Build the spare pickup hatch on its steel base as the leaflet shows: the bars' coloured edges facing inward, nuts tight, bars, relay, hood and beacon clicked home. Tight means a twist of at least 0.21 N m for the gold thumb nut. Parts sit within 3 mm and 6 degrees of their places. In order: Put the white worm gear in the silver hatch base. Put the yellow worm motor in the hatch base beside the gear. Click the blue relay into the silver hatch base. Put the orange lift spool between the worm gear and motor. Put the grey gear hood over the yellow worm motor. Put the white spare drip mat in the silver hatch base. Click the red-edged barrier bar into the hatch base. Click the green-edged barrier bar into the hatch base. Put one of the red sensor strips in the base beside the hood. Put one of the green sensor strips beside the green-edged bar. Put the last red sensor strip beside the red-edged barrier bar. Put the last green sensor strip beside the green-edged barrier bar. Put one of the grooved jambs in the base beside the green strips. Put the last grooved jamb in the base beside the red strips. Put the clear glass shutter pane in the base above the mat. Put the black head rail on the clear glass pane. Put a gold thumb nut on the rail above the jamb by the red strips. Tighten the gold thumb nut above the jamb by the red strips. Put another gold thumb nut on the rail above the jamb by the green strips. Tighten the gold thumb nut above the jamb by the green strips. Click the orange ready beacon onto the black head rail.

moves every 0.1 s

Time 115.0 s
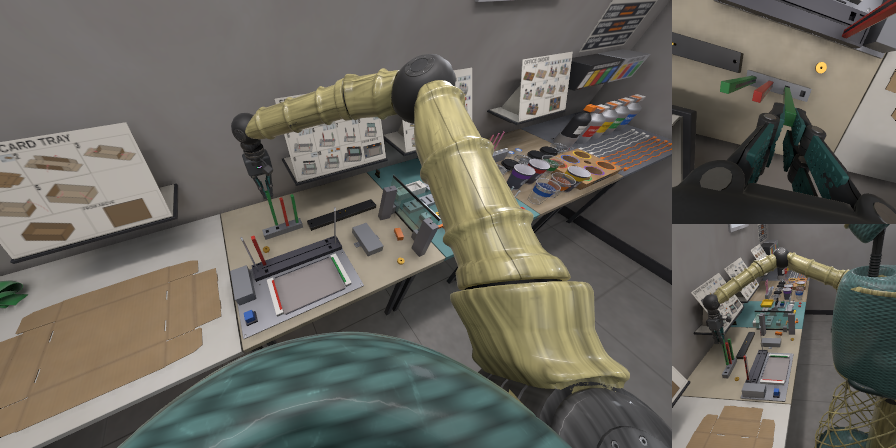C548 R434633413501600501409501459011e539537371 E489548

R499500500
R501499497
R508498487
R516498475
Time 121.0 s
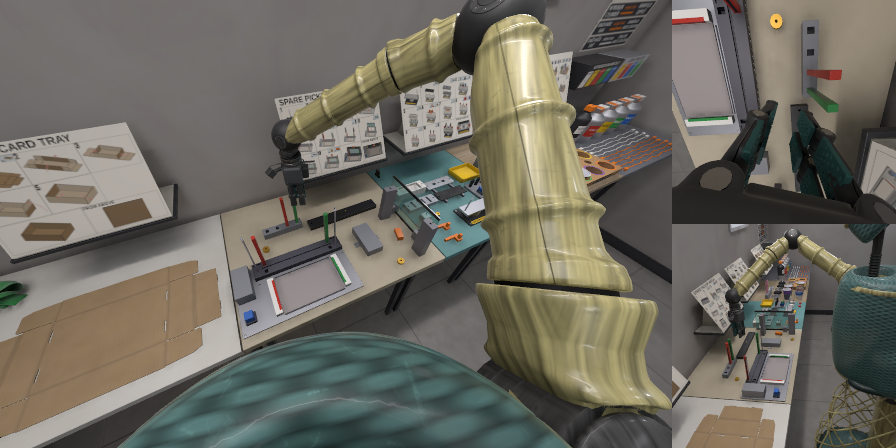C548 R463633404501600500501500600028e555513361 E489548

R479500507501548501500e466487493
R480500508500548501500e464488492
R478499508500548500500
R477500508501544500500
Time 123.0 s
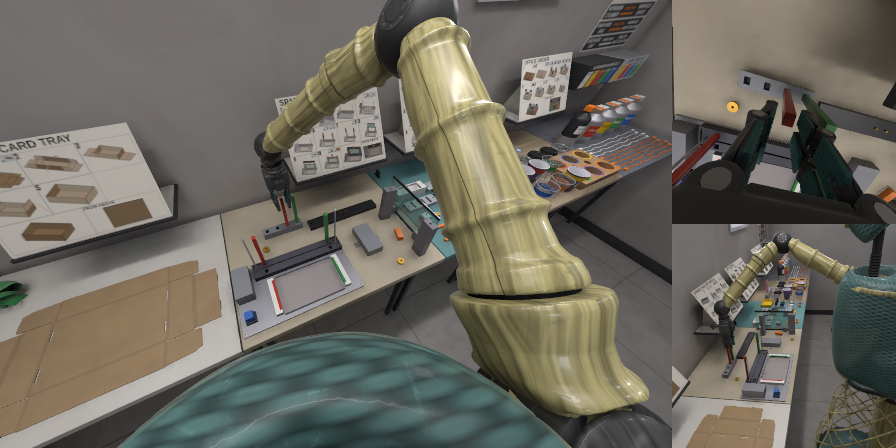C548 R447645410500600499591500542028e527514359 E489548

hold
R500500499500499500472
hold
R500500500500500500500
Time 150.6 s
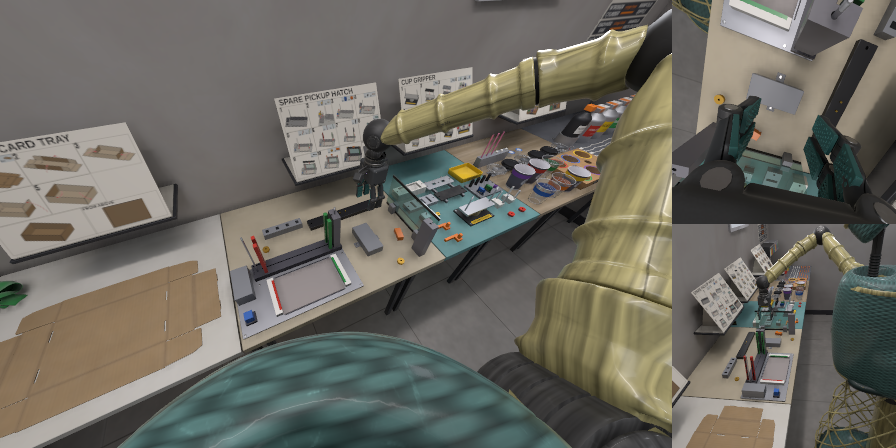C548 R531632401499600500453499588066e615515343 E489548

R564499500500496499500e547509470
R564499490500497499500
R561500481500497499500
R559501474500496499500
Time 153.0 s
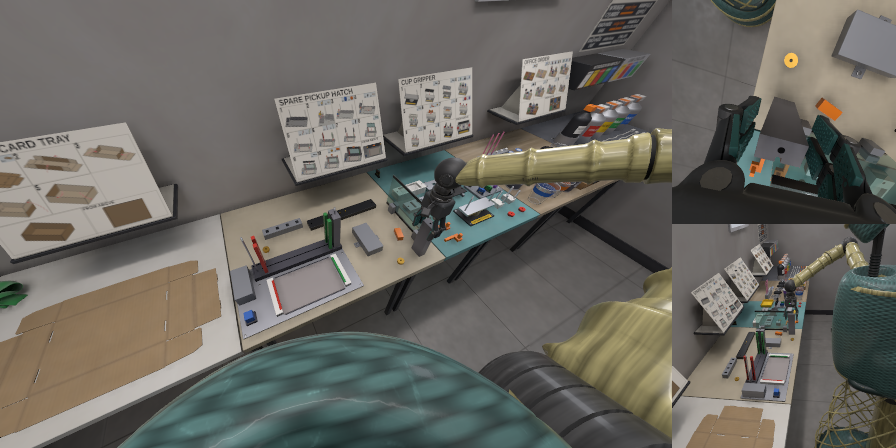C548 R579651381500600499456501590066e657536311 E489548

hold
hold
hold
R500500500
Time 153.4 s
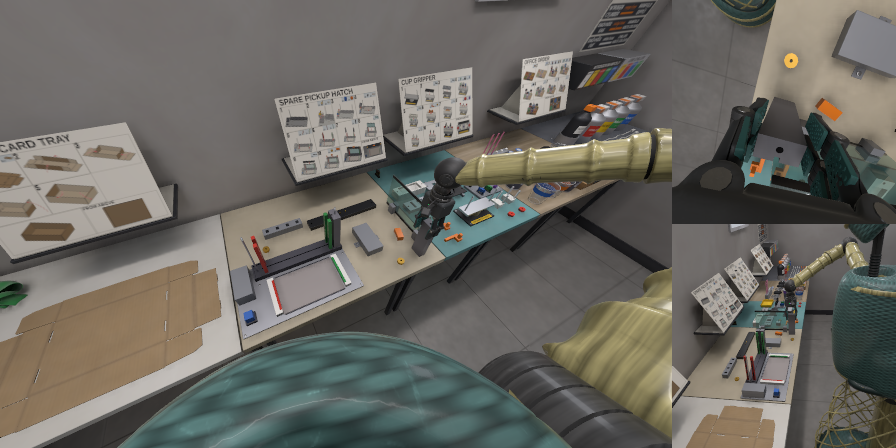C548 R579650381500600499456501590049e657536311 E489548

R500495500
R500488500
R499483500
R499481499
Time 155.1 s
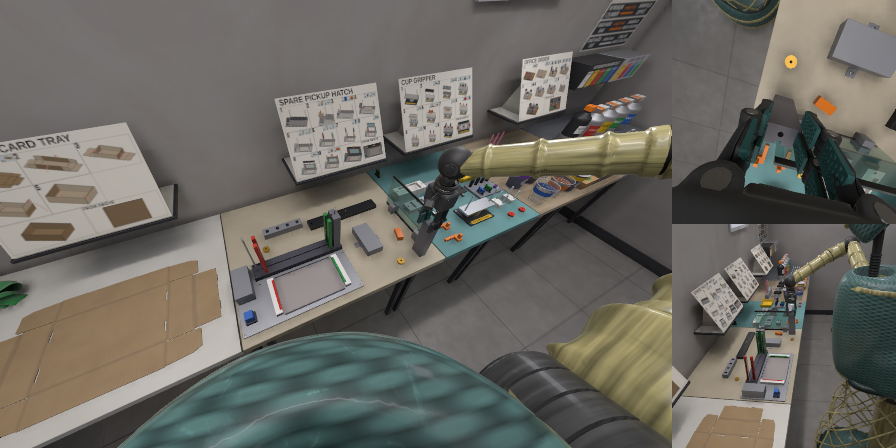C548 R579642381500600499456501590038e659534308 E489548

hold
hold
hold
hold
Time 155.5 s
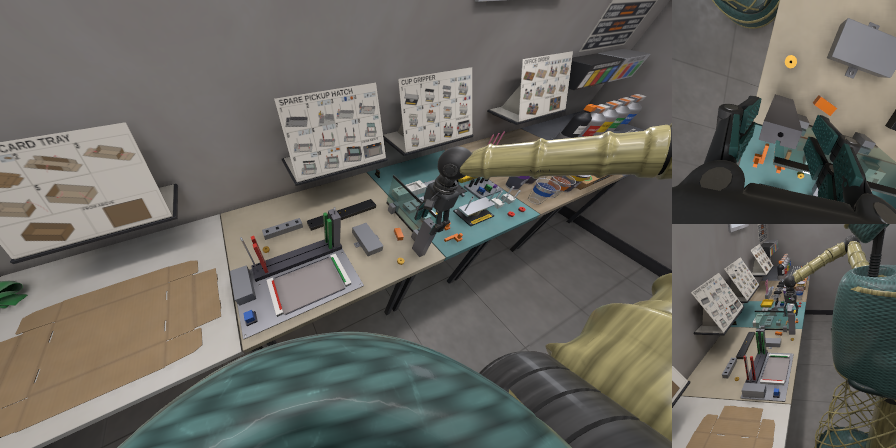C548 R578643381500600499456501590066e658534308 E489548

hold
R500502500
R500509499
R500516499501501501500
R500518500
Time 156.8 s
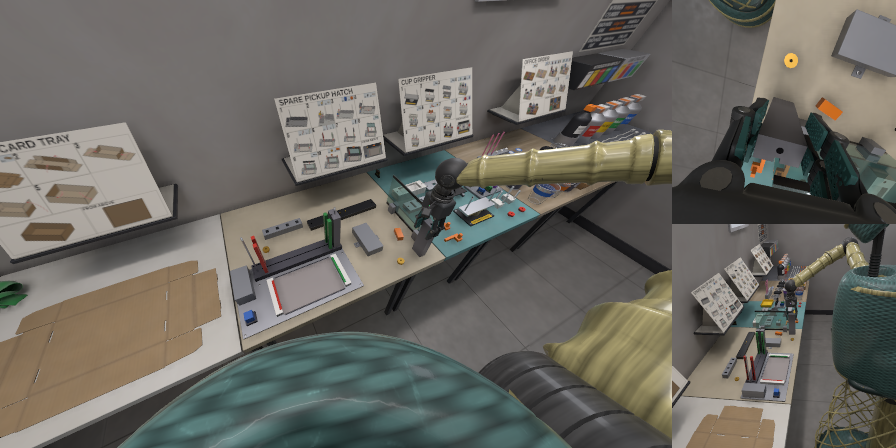C548 R579651381500600500457500590049e658536310 E489548

R500498500
R499491500
R499484500
R499480499
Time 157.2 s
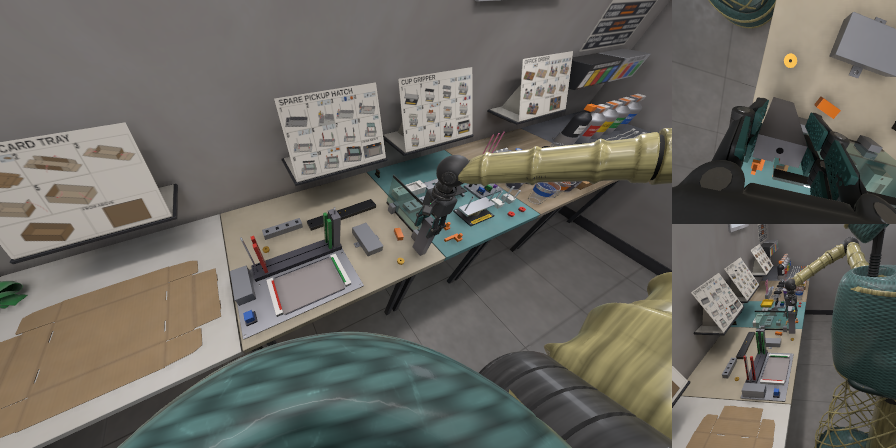C548 R579647381499600500457500590049e659536309 E489548

R499483499
R499491500
hold
hold
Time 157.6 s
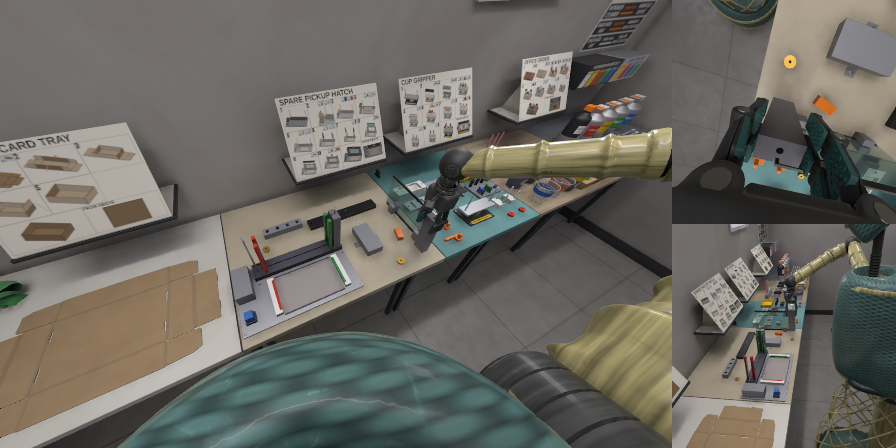C548 R579643381499600500457500590049e659535307 E489548

hold
hold
hold
R499498499
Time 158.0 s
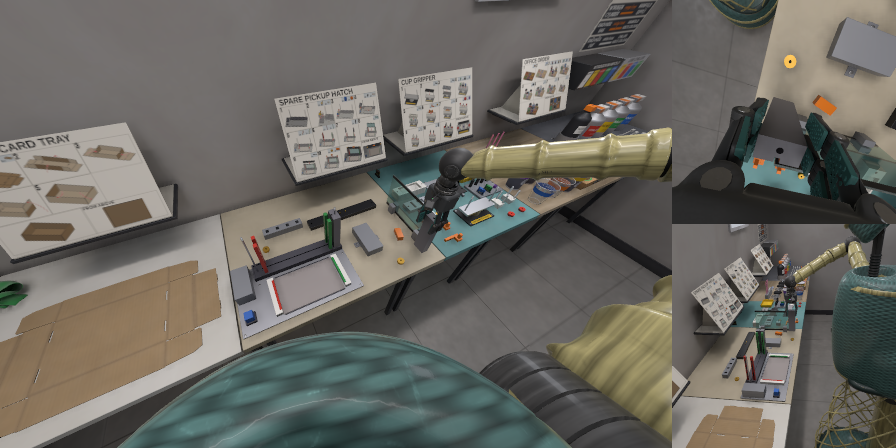C548 R579643381499600500457500590049e659535307 E489548

hold
hold
R497483499
R494465499
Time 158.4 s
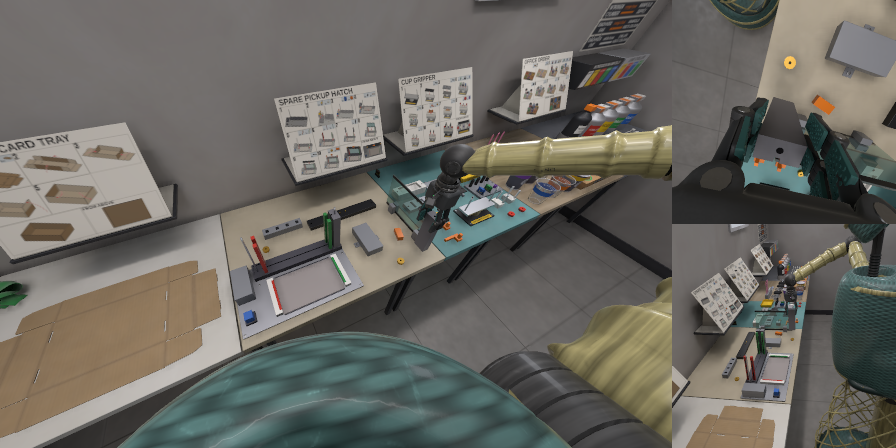C548 R578640381499600499457500590049e659534306 E489548

R486452497
R476447495
R464448494500500499500
R456454493
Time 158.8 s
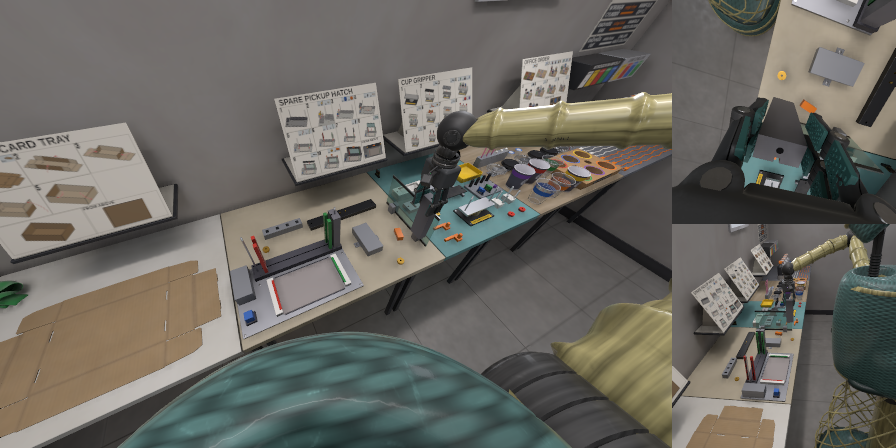C548 R566616379500600500457500590049e656524305 E489548

R450461492
R446466491
R443472490
R441477490
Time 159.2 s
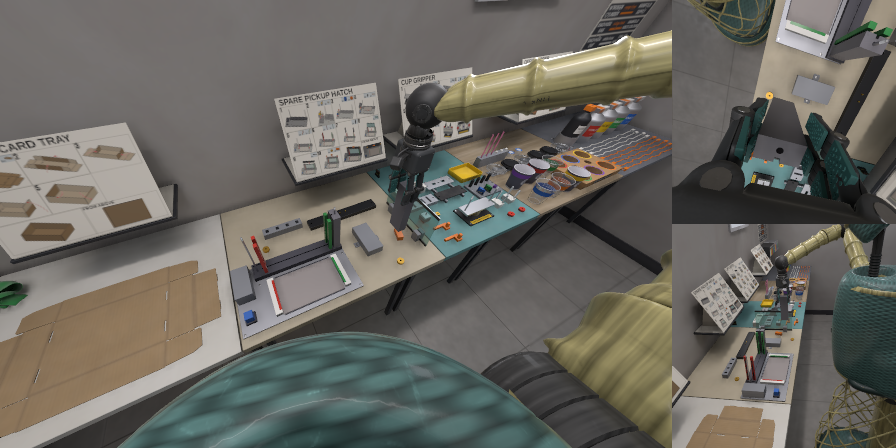C548 R543603375500600500457500590049e641507313 E489548

R440481490
R439483490
R438485490
R437487490
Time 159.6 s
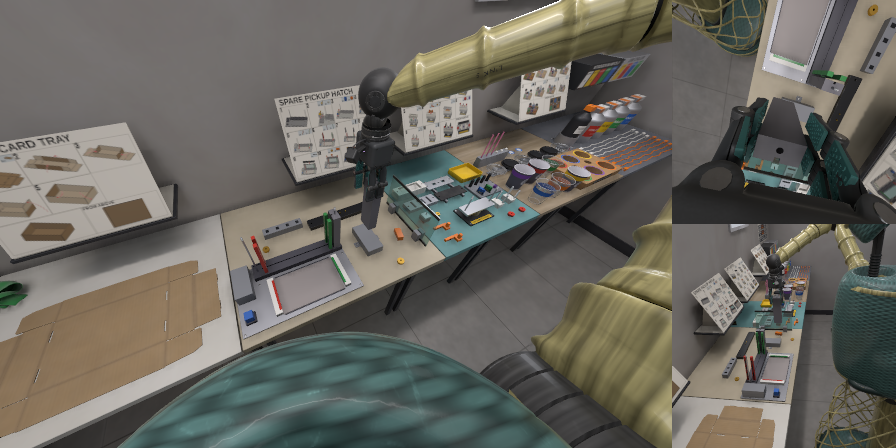C548 R517595371501600500457500590049e620494323 E489548

R437490489
R437491489
R437492490500501501500
R437494490e442485515
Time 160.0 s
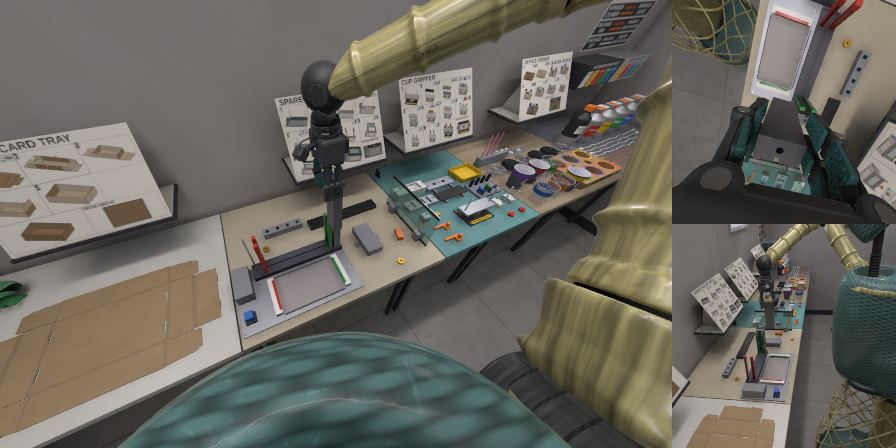C548 R490592367500600500458500591049e596486331 E489548

R437496489e442487513
R436496489e442491512
R437497490e442494510
R437498489
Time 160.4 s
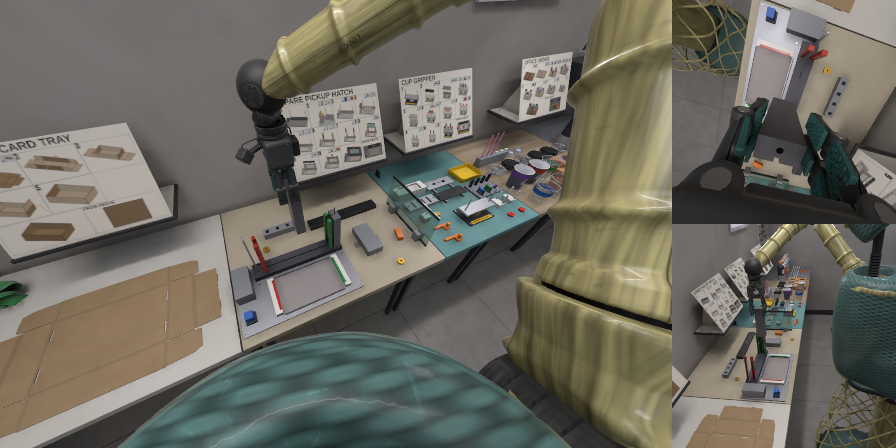C548 R462591362501600500458501591049e570482336 E489548

R437499489
R437499490
R437500490e442503502
R439500490e444503499
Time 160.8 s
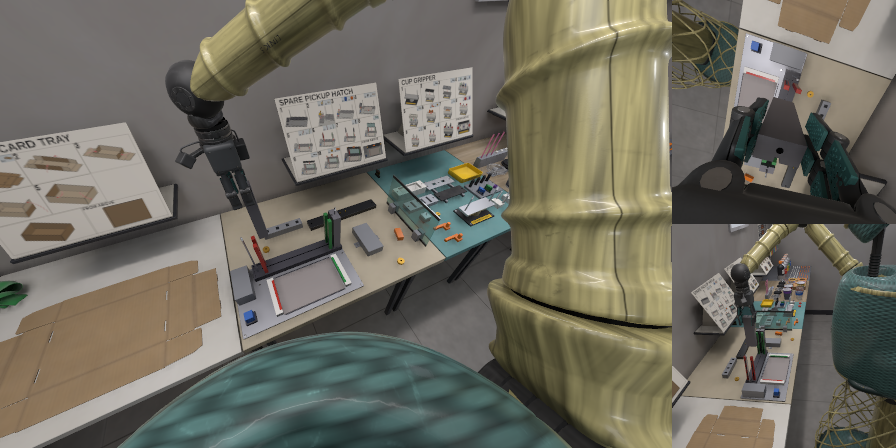C548 R438590358500600499458501591049e545482339 E489548

R451501491
R465501493
R482501497
hold
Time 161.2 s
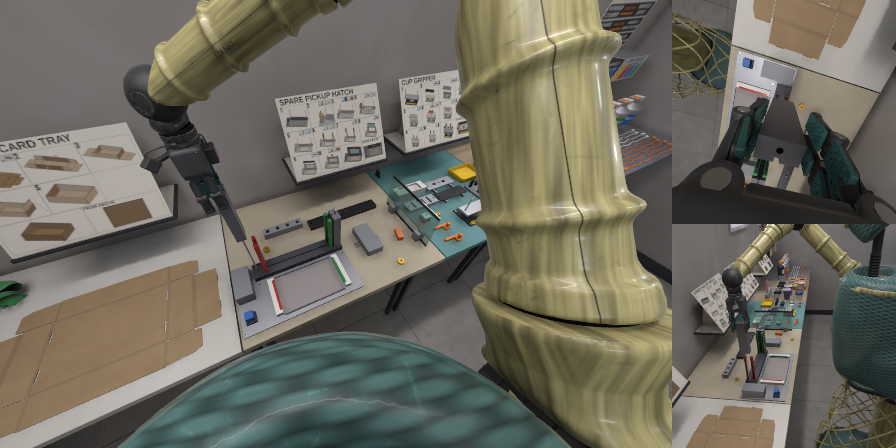C548 R422591355500600500458500591049e531485339 E489548

hold
hold
hold
hold
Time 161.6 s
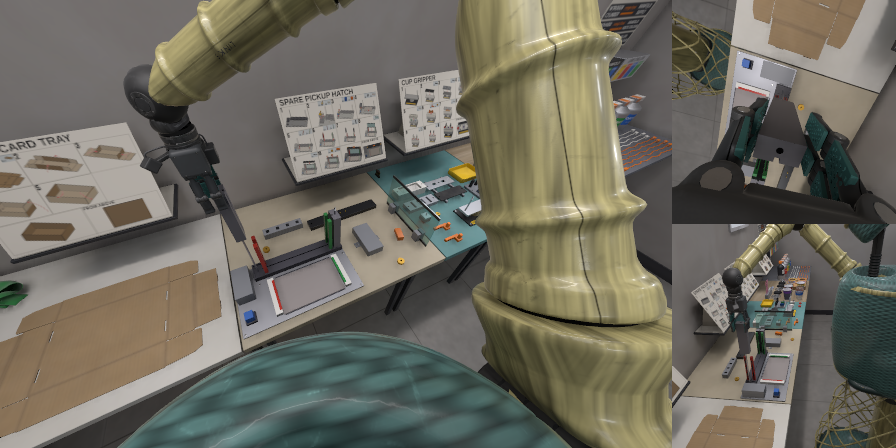C548 R422591356500600500458500591049e531485339 E489548

hold
R501500500
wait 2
R500499500
hold
R500500500
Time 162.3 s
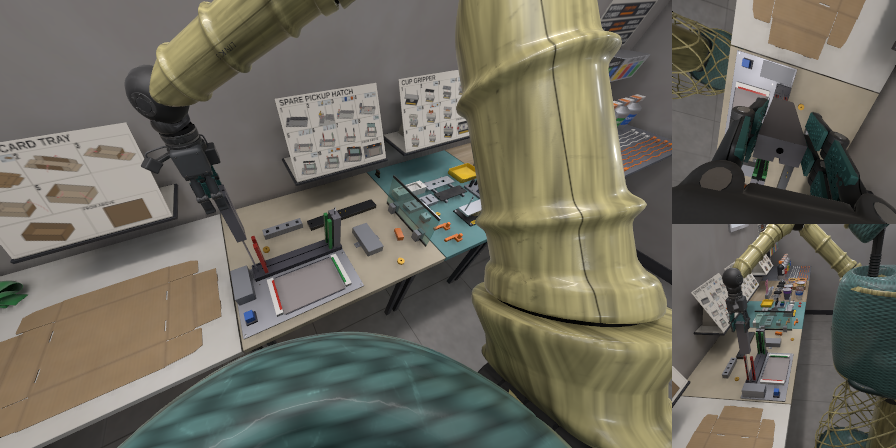C548 R422591356500600500458500591049e531485339 E489548

R499503499
R499505499
R500505500
R500504500
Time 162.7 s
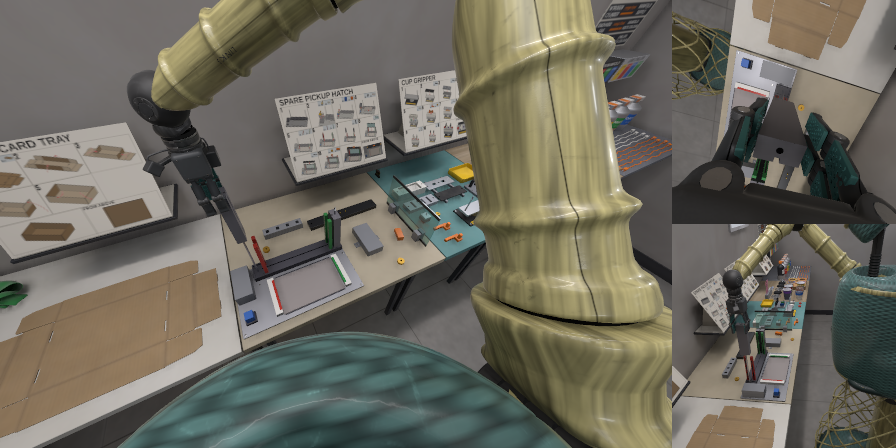C548 R422593356500600500458500591049e530486340 E489548

R500505499
R500505499
R500505500
R500503500
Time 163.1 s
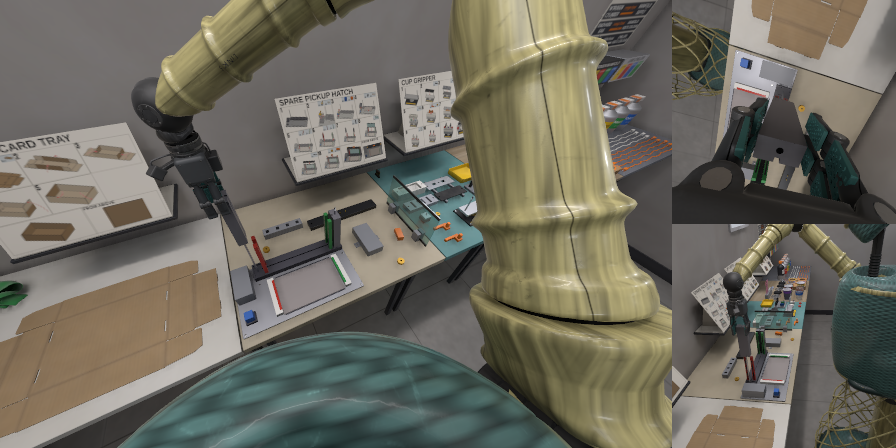C548 R422596356500600500458500591049e530486340 E489548

R500501500
hold
hold
R500504499
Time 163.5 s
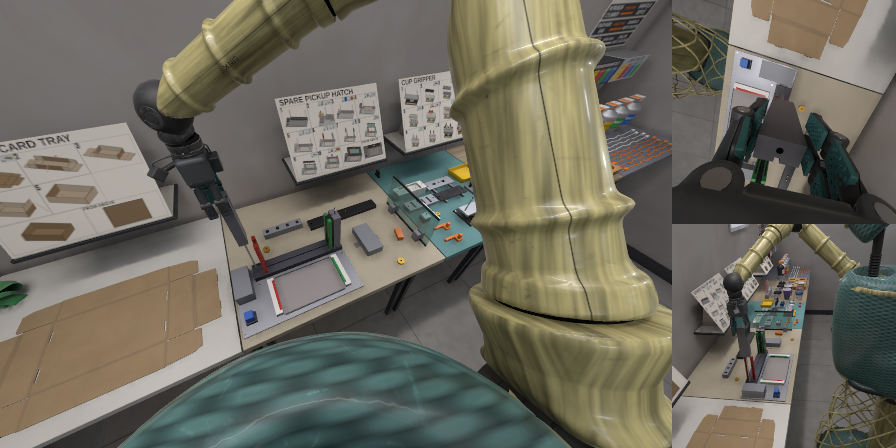C548 R422596356500600500458500591049e529487341 E489548

R500509499
R500518500e492504501
R500525500
R500529499
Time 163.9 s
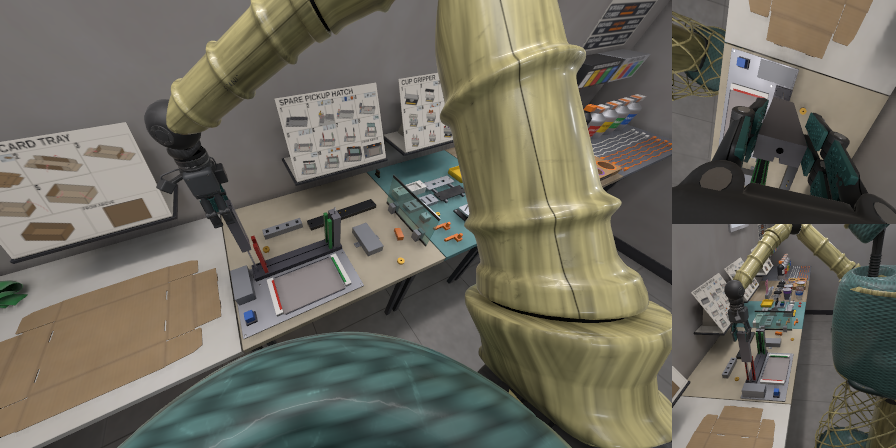C548 R422605356500600500458500591049e527489342 E489548

R500530500
R500530500
R500530499
R500530499e487509504
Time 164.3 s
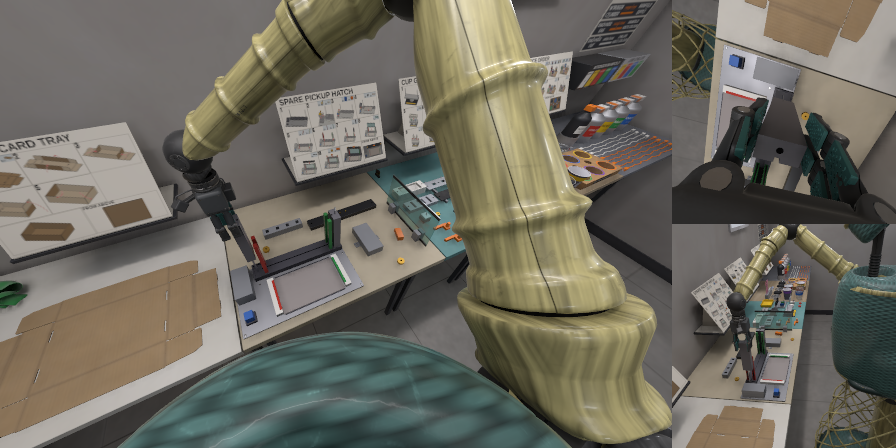C548 R422618356500600500458500591049e522495345 E489548

R500529499
R500529499
R500530499
R500530499
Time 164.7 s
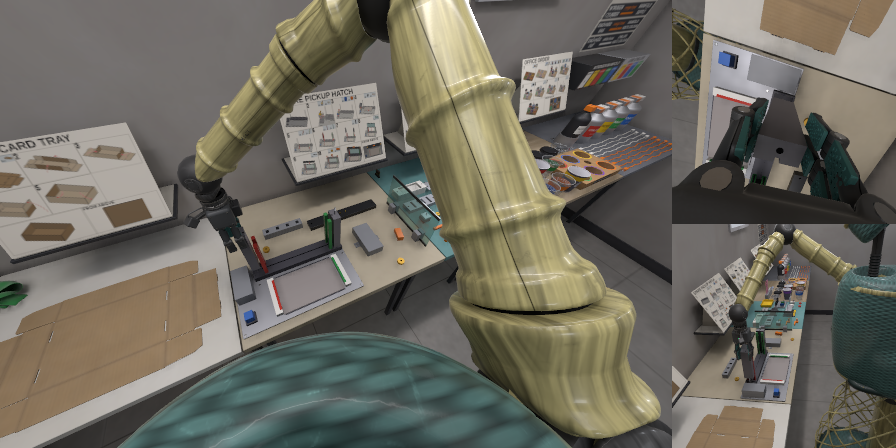C548 R422633355500600500458500591049e516500348 E489548

R500528499e487512504
R500522499
R500515499
R500511499
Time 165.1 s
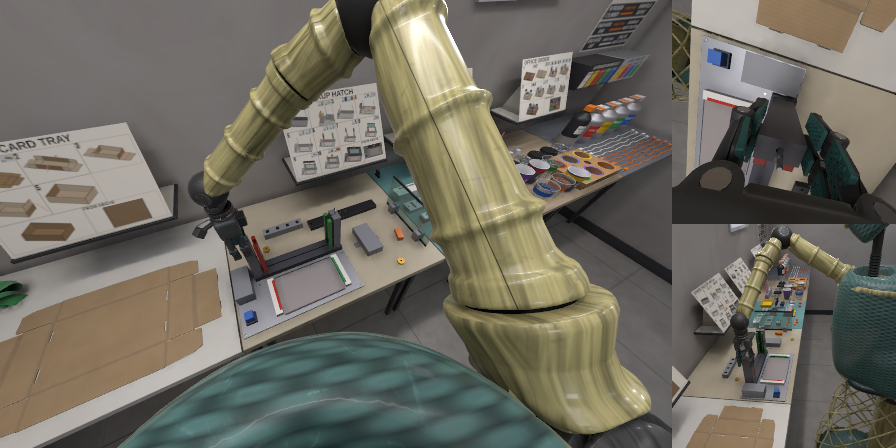C548 R422642356500600500458500591049e512505350 E489548

R500508499
hold
R500501499
hold
hold
R500499500
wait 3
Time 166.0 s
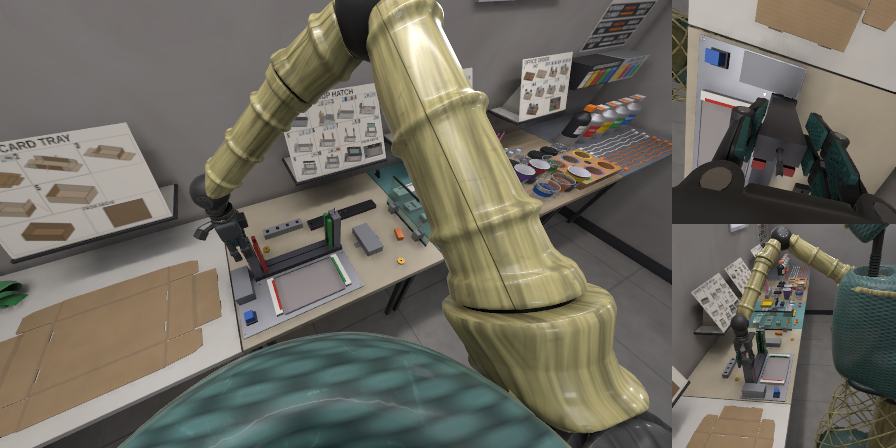C548 R422644356500600500458500591049e511506350 E489548

R500500500500500500510
R500500500500500500508
hold
hold
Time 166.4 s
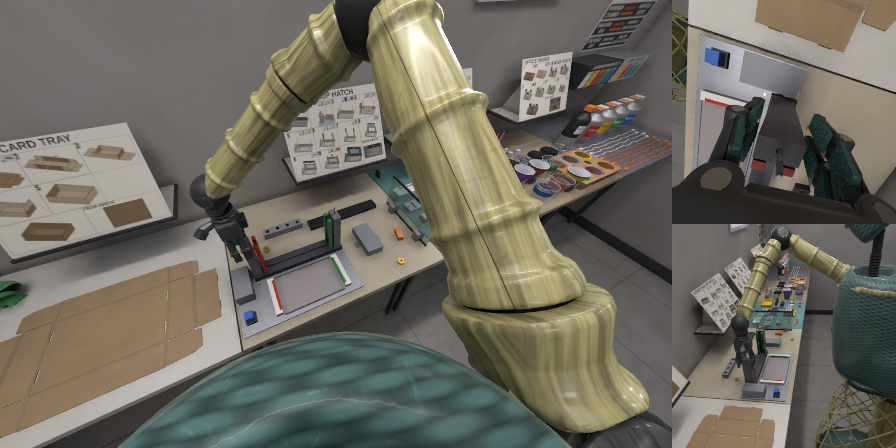C548 R422644356500600500458500591058e511506350 E489548

R500495499
R500484499
R503473501501501500500
R512464504501505500500e520476490
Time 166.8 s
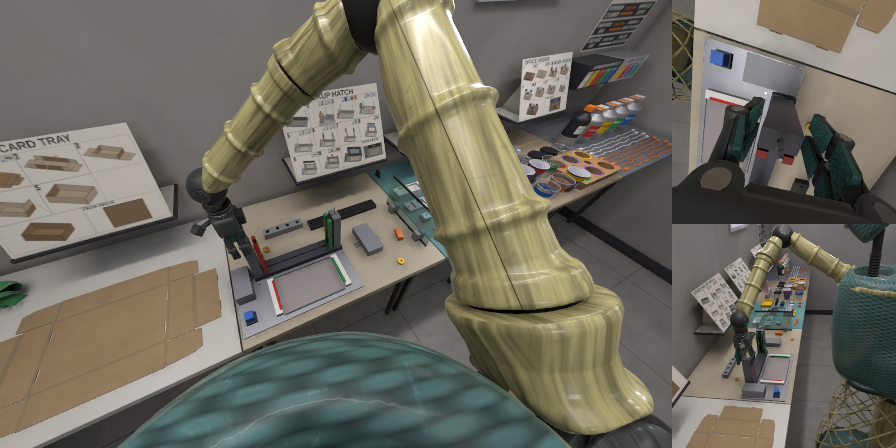C548 R423638356500600501459499591058e515503349 E489548

R525463510501509501500e530471488
R540470516502511501500
R552480521503513501500
R556488523503515502500e545479491
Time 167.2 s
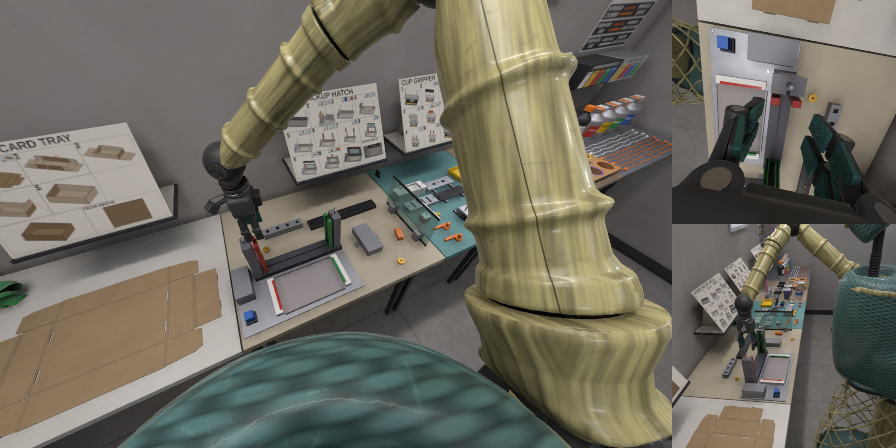C548 R436625361498600504471496596058e531490344 E489548

R558494524502516502500e542481490
R557497524502517502500
R557499524503518502462
R558500524503519502500e534486486
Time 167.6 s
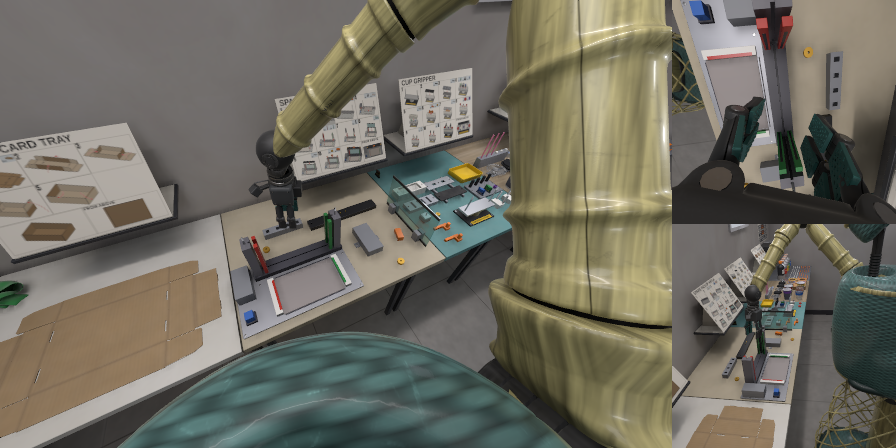C548 R464623373495600509500491600057e550483340 E489548

R558500524503519503500e533486485
R557499523503519503500e532488485
R557498523503520503500e531489485
R558499523503520504500e531491485
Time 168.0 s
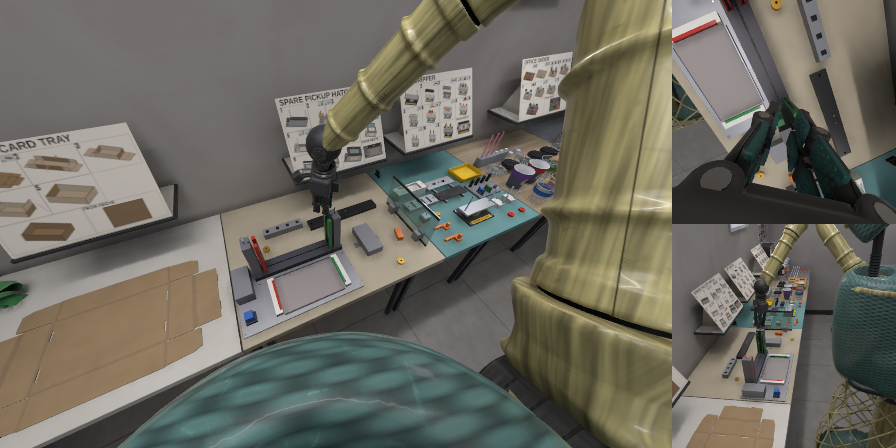C548 R490623383493599514530488595020e565478334 E489548

R558500524503520504500e530493486
R557500524503520504500e529495487
R557499524503519505500e530497488
R557499524502519505500e532499488
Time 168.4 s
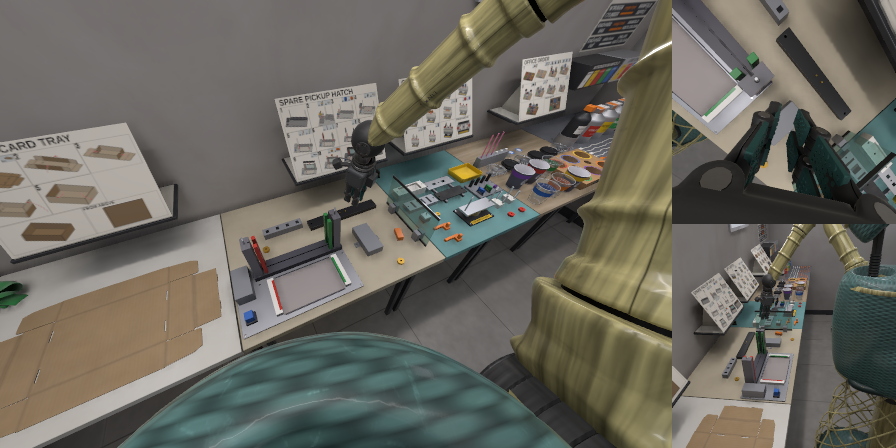C548 R516623394490597521558489581020e580477328 E489548

R557499524502518505500e532502489
R558499524502517505500e534504489
R557500524502517505500e535507490
R557501524502516505500e536511491
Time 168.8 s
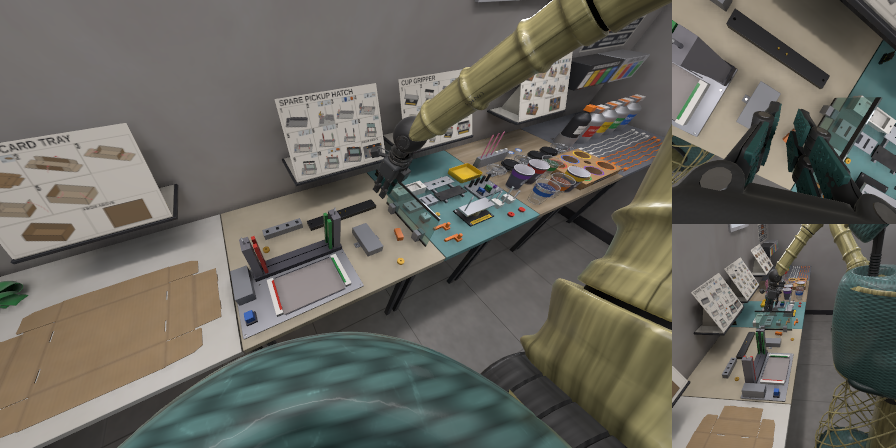C548 R542623405488596526578493562020e597480324 E489548

R556505523502515505500
R554512523502514504500
R546519520501511503500
R529524513501508503500
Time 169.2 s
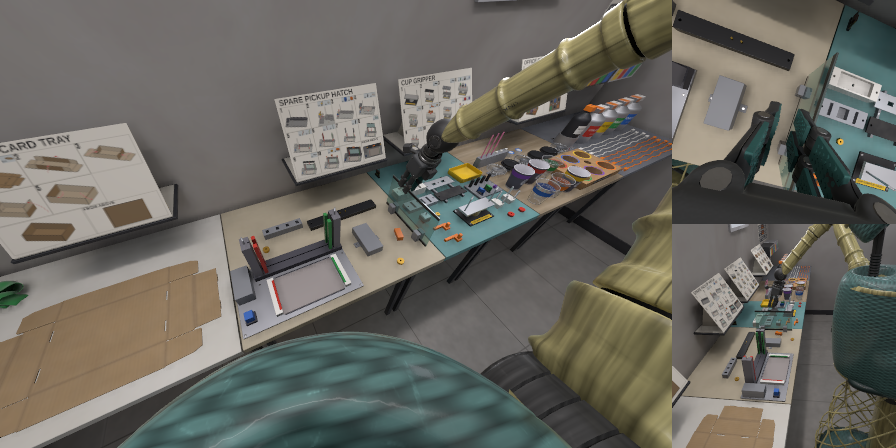C548 R565628414486594530589499545020e613488322 E489548

R515522507501505502500
R504511502
hold
hold
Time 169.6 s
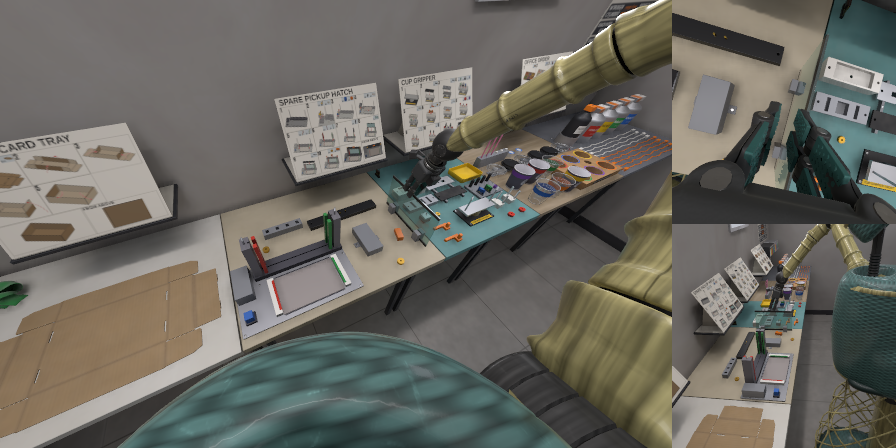C548 R569635416486594531591500541020e614491325 E489548

hold
hold
R509504506499500501500e510509501
R517509511499500502500e523521501
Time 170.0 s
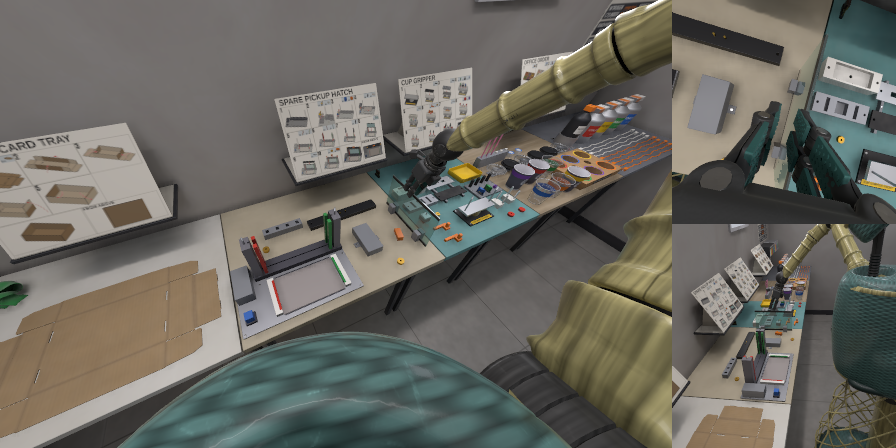C548 R571635417486594531591500541020e616492325 E489548

R518517510499499502500
R514522507
R505521504500500501500
R499517501
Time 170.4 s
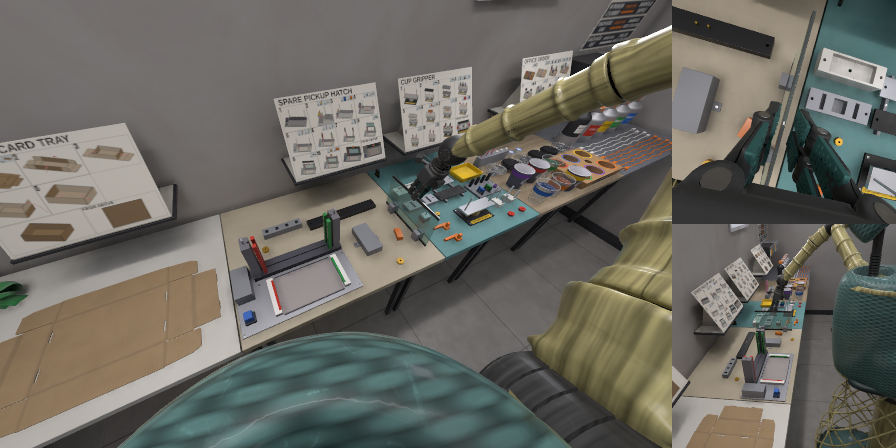C548 R576642420483594529591503542020e622502328 E489548

R497514499
R498513499
R500508500
hold
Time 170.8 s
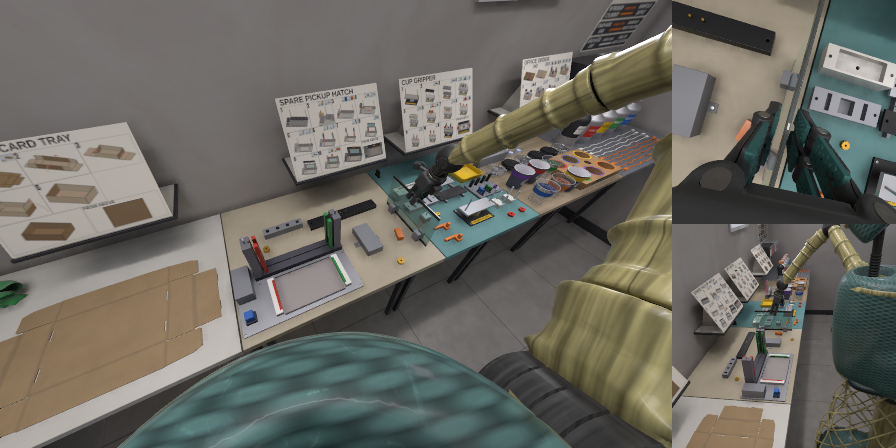C548 R577649420483594530591503541020e622505331 E489548

R500500499
R499499498500500500480
hold
hold
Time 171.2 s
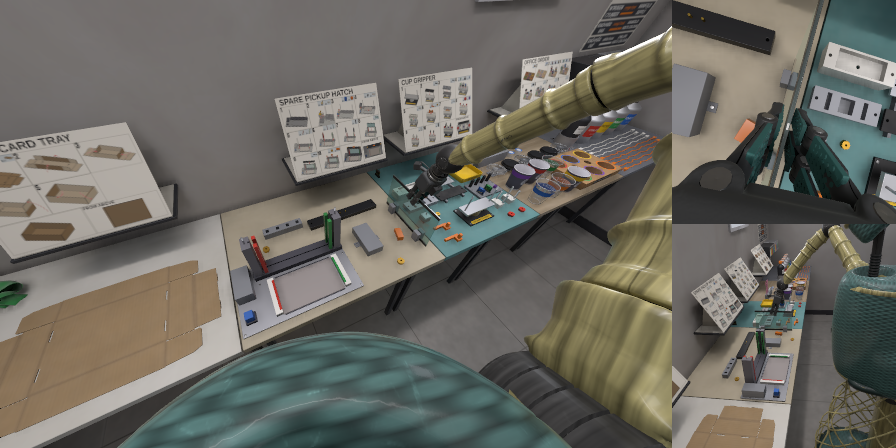C548 R577649420483594530591503541004e622505331 E489548

hold
R499498500
R499487500
R499475500e503488488
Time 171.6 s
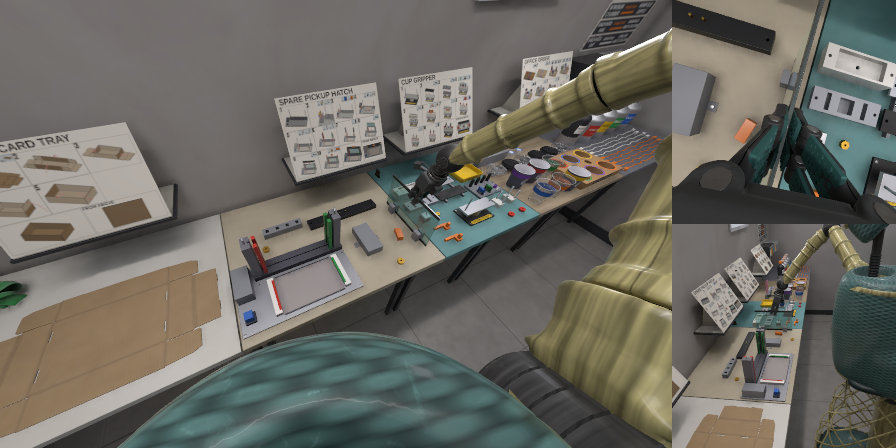C548 R577647420483594529591503542004e622504330 E489548

R499468500e504485485
R499470499e505488485
R499481499e504494490
Re502498496
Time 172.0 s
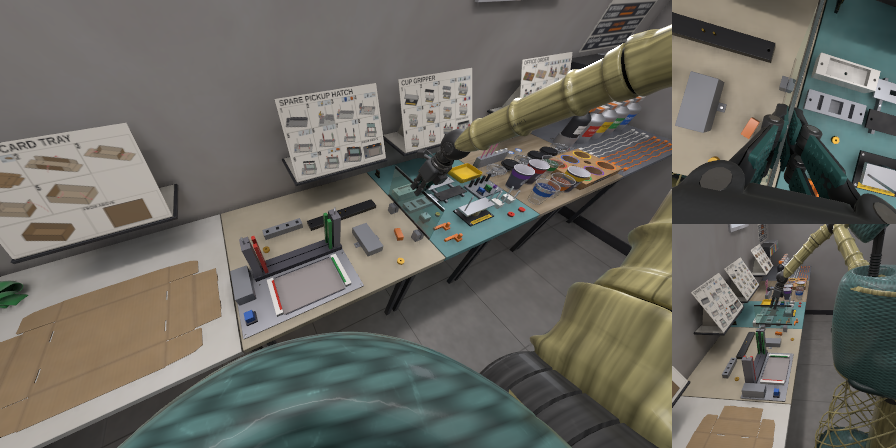C548 R577637420483594529591503541004e624500325 E489548

R500498500
hold
R499497499
hold
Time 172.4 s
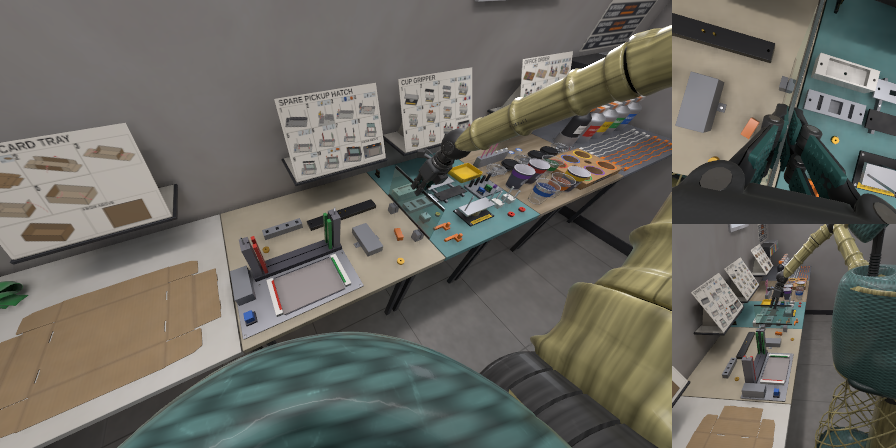C548 R577637420483594529591504541004e624500324 E489548

R498497499
R498497499
hold
hold
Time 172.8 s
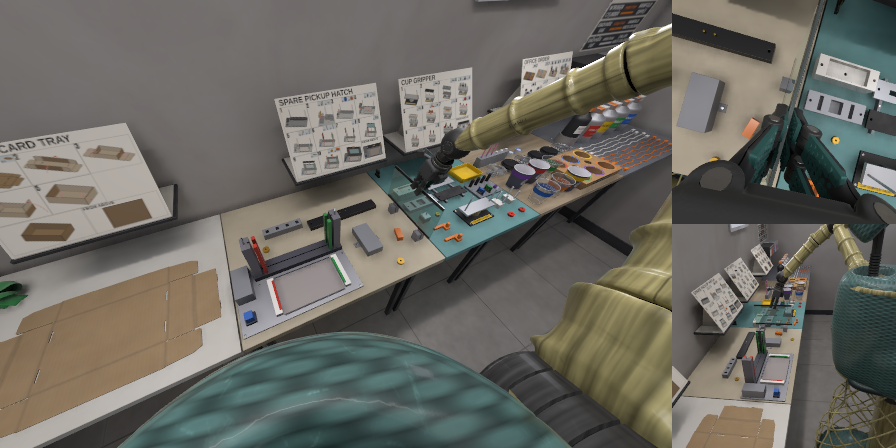C548 R576637420483594529591504541004e624499324 E489548

R498481499500497499500
R495464498500493498500
R488450494500489498500
R480444491499487498500
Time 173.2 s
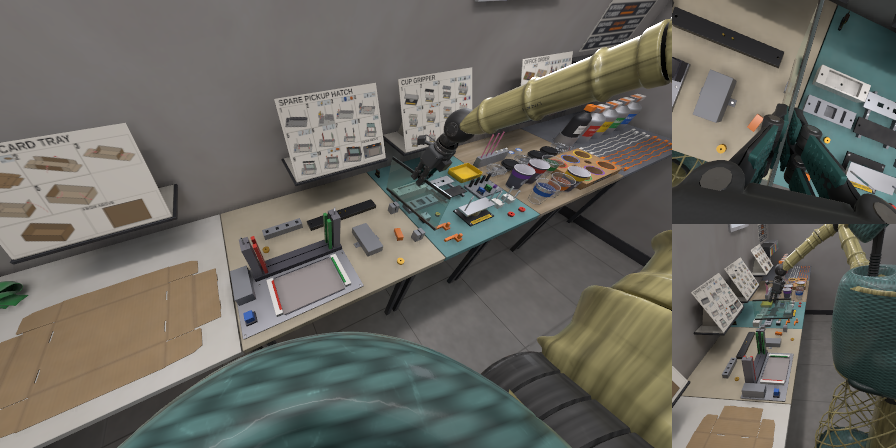C548 R573621418482595526585501552004e628497318 E489548

R470445488499485498500e504489482
R461452486499482498500e498488488
R454459483499481498500
R450465480499480498500
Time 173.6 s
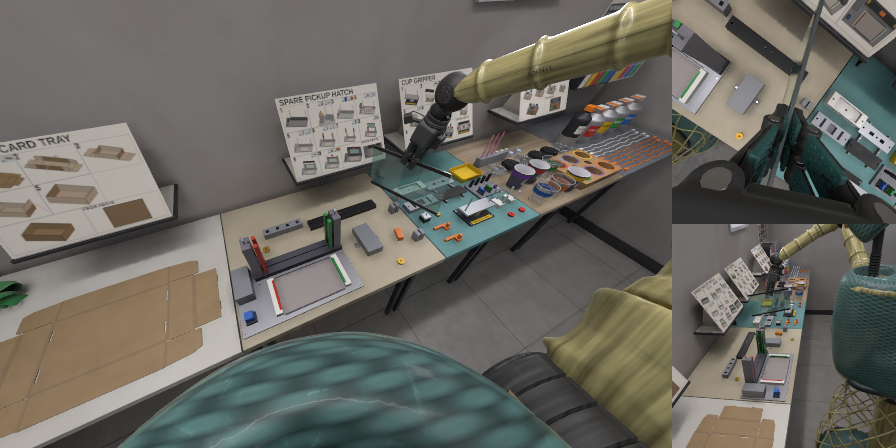C548 R556601412480596519568500573004e628492312 E489548

R446470479499479498500
R444475479499479499500e485494509
R442480478499478500500e484496512
R441484476499477500500e482498515
